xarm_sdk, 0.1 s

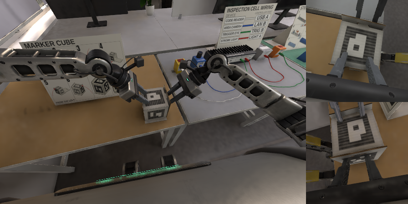R 379 -135 846, -2 67 -74, 100 3 0, 35. L 382 -20 868, 2 -55 -83, -100 -3 0, 43. Base. Head -9 55. Camera 111 -11 1212, 57 -9 -82, -16 -99 0
right.set_servo_cartesian([378.9, -135.2, 846.0, 179.8, -42.3, 92.0])
right.set_gripper_position(272)
left.set_servo_cartesian([381.9, -20.0, 867.9, -179.7, -33.5, -88.6])
left.set_gripper_position(332)
base.move(0.0, 0.0, 0.0)
head.move(-9.1, 55.0)

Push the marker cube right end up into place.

right.set_servo_cartesian([378.7, -130.1, 846.0, 179.9, -42.1, 91.9])
left.set_servo_cartesian([381.5, -20.3, 863.3, -180.0, -33.3, -88.5])
